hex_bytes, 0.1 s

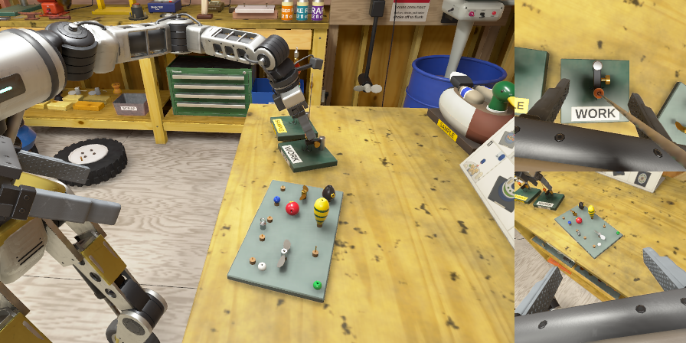R -183 225 298, 70 58 42, 60 -16 -78, 110. L 122 410 804, 44 90 3, 6 0 -100, 80. Base. Camera 505, -1 56 83, 100 1 0

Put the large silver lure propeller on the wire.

8008008008008008000007D68257117F980380E45B800800800
